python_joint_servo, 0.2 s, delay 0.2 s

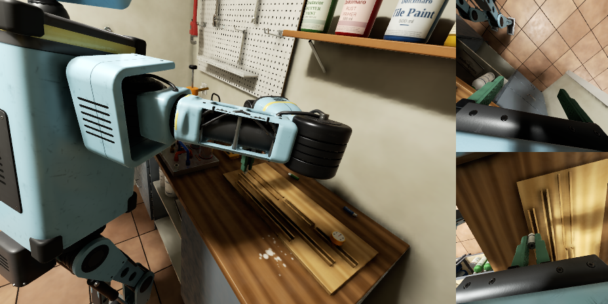R joints 101 84 -101 125 -96 81 -16, 330 -403 123, 0 -1 -100, 84 -54 1, 14. L joints -14 69 41 134 86 -113 31, 252 447 194, 0 -1 -100, 0 100 -1, 110. Torso joints 503. Base. Camera -287 -562 538, 81 31 -50, 42 -90 12
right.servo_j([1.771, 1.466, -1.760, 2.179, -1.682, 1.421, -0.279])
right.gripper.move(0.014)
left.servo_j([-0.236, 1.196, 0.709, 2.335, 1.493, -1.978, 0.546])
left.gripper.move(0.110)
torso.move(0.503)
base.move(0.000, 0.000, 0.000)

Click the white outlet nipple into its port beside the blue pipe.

right.servo_j([1.819, 1.175, -1.814, 2.308, -1.696, 1.410, 0.142])
right.gripper.move(0.000)
left.servo_j([-0.233, 1.194, 0.718, 2.337, 1.497, -1.982, 0.546])
torso.move(0.502)
